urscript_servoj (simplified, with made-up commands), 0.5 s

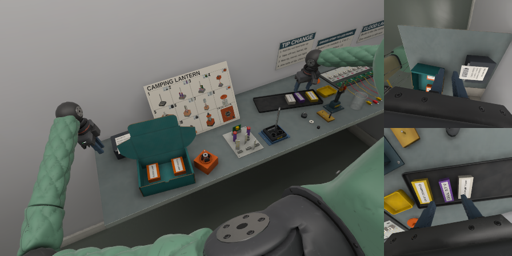R joints 73 64 -95 82 79 -60 34, 822 -605 962, 17 -3 -98, 21 98 0, 61. L joints 42 53 -34 89 72 -100 -79, 802 492 1082, -3 -17 -99, 98 -18 0, 20. Torso joints 886. Base. Camera 22 327 1805, 68 -22 -70, -40 -91 -10
right: servoj([1.2756, 1.1256, -1.6562, 1.4379, 1.3814, -1.0484, 0.5864])
right: rq_move(113)
left: servoj([0.7388, 0.9252, -0.6004, 1.5560, 1.2644, -1.7505, -1.3798])
left: rq_move(208)
set_torso([0.886])
set_base([0.000, 0.000, 0.0000])

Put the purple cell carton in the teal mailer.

right: servoj([1.2460, 1.1080, -1.6554, 1.4103, 1.3769, -1.0210, 0.5818])
right: rq_move(166)
set_base([0.000, 0.000, 0.0003])
